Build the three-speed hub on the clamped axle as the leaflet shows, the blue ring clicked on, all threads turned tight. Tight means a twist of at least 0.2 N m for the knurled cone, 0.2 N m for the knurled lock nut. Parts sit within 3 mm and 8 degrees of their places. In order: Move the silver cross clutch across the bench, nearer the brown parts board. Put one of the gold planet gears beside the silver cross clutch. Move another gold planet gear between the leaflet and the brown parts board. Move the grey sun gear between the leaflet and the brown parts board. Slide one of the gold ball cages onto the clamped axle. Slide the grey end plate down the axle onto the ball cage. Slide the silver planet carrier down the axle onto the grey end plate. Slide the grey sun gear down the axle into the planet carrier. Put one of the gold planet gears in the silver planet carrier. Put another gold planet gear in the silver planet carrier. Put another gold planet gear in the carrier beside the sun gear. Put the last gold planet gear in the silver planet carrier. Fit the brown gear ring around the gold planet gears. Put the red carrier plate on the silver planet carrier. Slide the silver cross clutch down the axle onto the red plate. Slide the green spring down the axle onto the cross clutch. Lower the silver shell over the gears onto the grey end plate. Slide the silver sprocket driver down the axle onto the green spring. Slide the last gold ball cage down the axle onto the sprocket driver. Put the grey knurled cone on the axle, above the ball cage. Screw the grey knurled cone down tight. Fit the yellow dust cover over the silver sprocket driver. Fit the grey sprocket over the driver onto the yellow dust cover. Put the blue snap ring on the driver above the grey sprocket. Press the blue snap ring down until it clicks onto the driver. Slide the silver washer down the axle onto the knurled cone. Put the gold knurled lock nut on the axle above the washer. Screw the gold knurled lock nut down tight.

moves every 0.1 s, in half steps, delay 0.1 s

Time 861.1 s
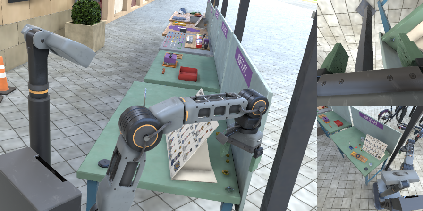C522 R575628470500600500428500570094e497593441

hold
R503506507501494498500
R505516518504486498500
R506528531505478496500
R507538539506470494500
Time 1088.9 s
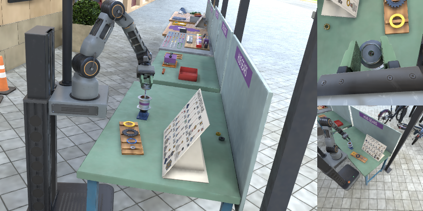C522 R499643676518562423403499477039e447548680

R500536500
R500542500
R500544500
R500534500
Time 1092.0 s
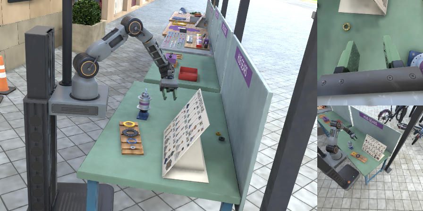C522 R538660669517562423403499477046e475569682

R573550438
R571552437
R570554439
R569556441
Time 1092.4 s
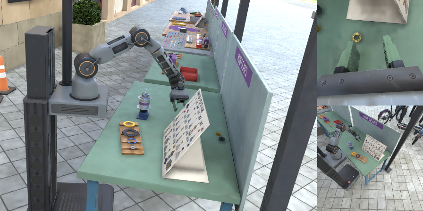C522 R553670656518562423403499477046e485581677

R561554449
R550548459
R533540472
R520532482
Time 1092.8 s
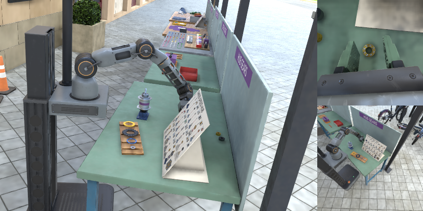C522 R564680647518562423403499477046e492594672

R507520493
hold
R500500500
hold
R500502500
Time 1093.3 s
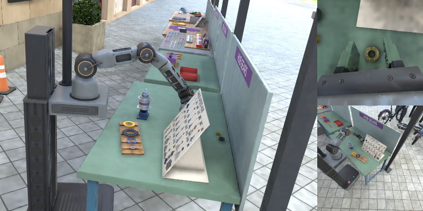C522 R565683647518562423403499476046e493596672

R503510499
R503518499501500498500
R503522499
R501518498
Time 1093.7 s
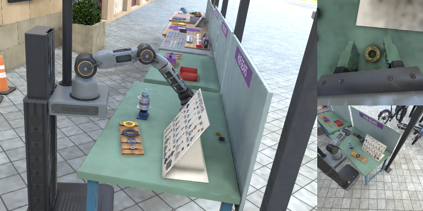C522 R565686646518562424403500477046e493598672

R501512498
R500504500
hold
R500498500500500500495
hold
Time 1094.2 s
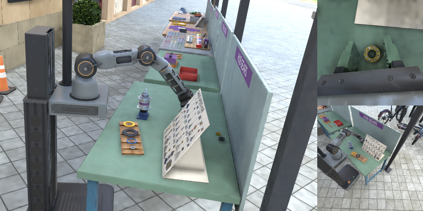C522 R565687646519562424403500477046e494600672

R500500500
R500500500500500500495
hold
R500500500500500500495
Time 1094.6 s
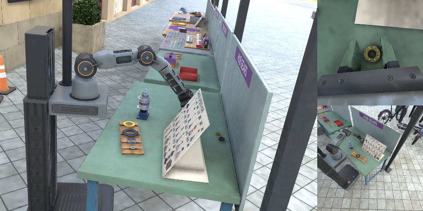C522 R565687646519562424403500477037e494600672

hold
R500500500500500500495
hold
R500500500500500500495
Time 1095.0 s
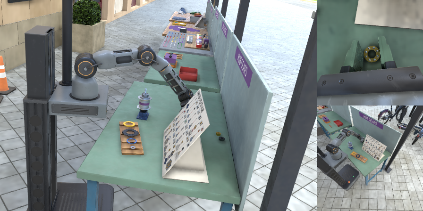C522 R565687646519562424403500477031e494600672

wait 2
R496482502
R488464507
R474444516
R457436524
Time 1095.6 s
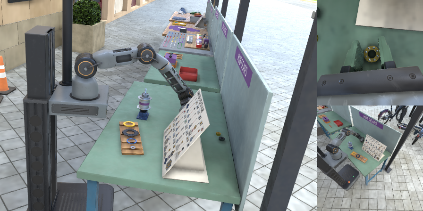C522 R564682647519562424403500476031e492593672

R440430535
R429430541
R424432545
R421436545
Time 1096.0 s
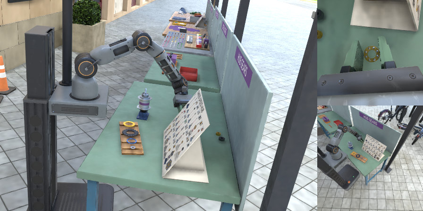C522 R551668655519562424403501476031e482575676

R420440547
R419442549
R416442549
R416442549
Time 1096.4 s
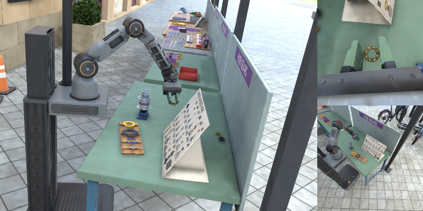C522 R534655664519562424403501476031e469561679

R416444549
R416448549
R413452550
R412458552
